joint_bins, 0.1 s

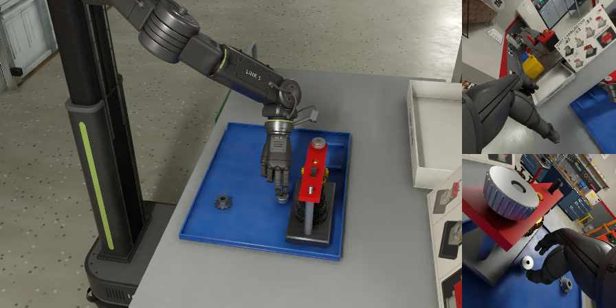R joints 70 41 -112 72 53 -76 135, 526 -381 53, 0 0 -100, 8 -100 0, 38, tips 12 14 104, 20 65 105, 6 64 105, -8 34 55, -18 33 50. L joints 135 0 -112 88 -80 68 -95, 500 -102 486, 0 0 -100, -100 0 0, 81, tips 13 10 103, 18 -89 104, 3 -90 105, -11 -90 102, -24 -88 86. Torso joints 885. Base. Camera 644 -1302 797, -20 79 -58, 98 22 -4

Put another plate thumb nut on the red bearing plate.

128 125 123 123 130 132 129 121 128 128 128 128 128 128 128 128 128 128 128 128 128 128 128 128 128 128 128 128 128 128 255 128 128 128 128 128 128 128 128 128 128 128 128 128 128 128 128 128 128 128
